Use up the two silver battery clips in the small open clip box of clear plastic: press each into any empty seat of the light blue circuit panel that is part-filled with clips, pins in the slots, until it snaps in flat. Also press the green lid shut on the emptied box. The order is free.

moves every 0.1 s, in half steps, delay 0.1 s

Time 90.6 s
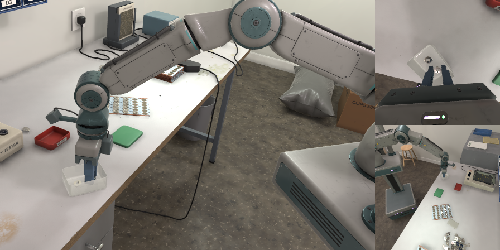C530 R463648430500600500502500600020e539543435

R503428512500514500500
R510432538500532500500
R520444568500550500500
R526466593499558498500
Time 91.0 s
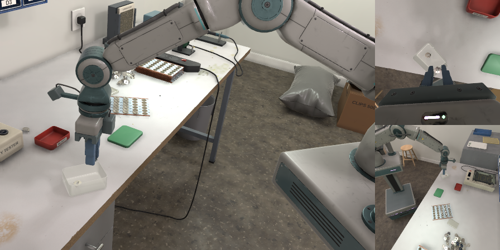C530 R465634435499600500517500598020e543533438

R528486603499560498500
R529500608499560498500
R527500609500560500500
R530500609500560500500
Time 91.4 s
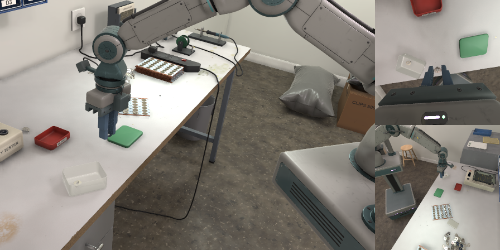C530 R470631456500600499557500582020e547530446

R530500609500560500500
R529500608500560500500
R528500606500560500500
R529500608502560499500
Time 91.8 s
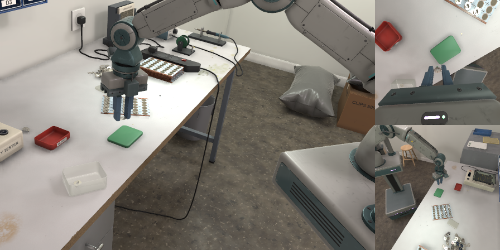C530 R476631478500600499586500550020e550530455

R530500609502560499500
R530500606500560500500
R529504605501560502500
R528516603501560502500
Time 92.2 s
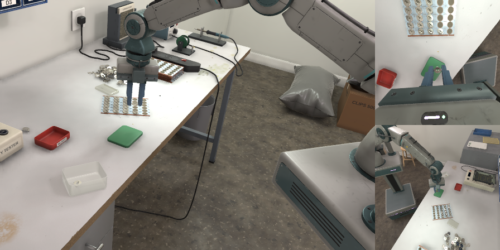C530 R483632503500600500600500504020e551535463

R526534595500558500500
R519556574500554500500
R513568549500546500500
R506560525501532502500
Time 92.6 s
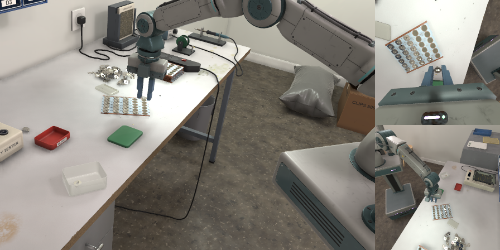C530 R487642519500600500594500466020e551547471

R502546511500516500500
R501524502500506500500
hold
hold
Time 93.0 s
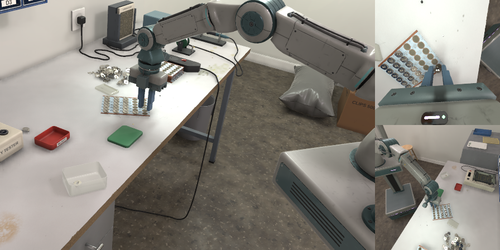C530 R487648520500600500591500459020e550551472

hold
R502502499
R504506500
R504508500
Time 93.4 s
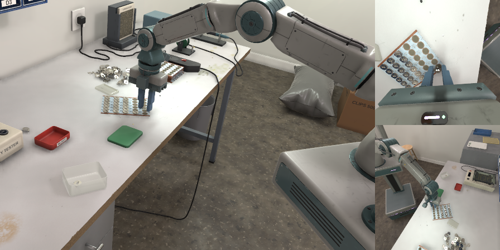C530 R488648520500600500591500459020e550551472

R503508501
R502510499
R502510499
R502510499
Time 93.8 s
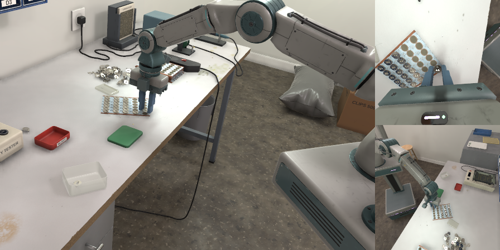C530 R488650520500600500591500459020e550552472

R500510500
R500512500
R500512500
hold
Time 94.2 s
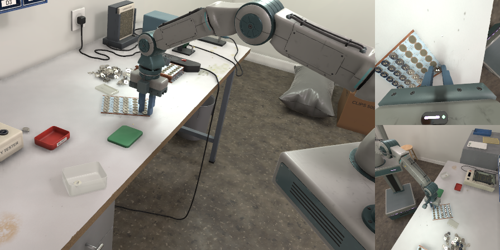C530 R488652520500600500591500459020e550553472

hold
R500504500
R500498500
hold
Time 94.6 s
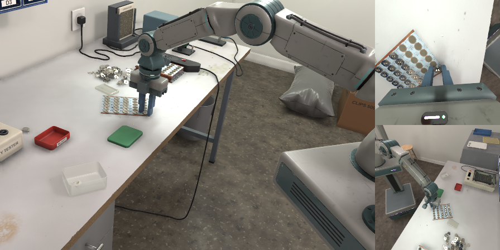C530 R488652520500600500591500459020e550553472

hold
R502498499
hold
R500498500
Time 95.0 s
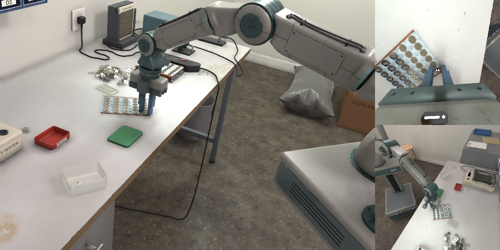C530 R488651520500600500591500459020e550553472

hold
hold
R510498494
R520498487
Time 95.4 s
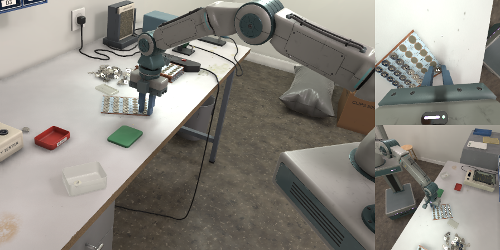C530 R488651520500600500591500459020e550552472

R527498483
R527500483
R524500482
R521498484
